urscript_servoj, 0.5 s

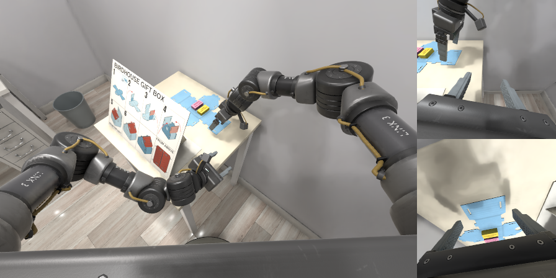R joints 78 12 -111 63 -40 -4 -81, 665 -79 45, 29 28 -91, -69 72 0, 110. L joints 56 16 -125 109 44 -51 -140, 442 -61 72, 63 -62 -46, -76 -63 -20, 66. Torso joints 808. Base. Camera 121 -3 692, 56 -2 -82, -4 -100 0
servoj([1.3701, 0.2117, -1.9399, 1.1064, -0.7020, -0.0655, -1.4157]) # right
rq_move(0) # right
servoj([0.9815, 0.2726, -2.1821, 1.9019, 0.7658, -0.8923, -2.4507]) # left
rq_move(102) # left
set_torso([0.808])
set_base([0.000, 0.000, 0.0000])

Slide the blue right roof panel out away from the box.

servoj([1.3216, 0.1892, -1.9562, 1.0354, -0.6600, -0.0520, -1.4514]) # right
servoj([0.9806, 0.2722, -2.1823, 1.9009, 0.7660, -0.8917, -2.4507]) # left
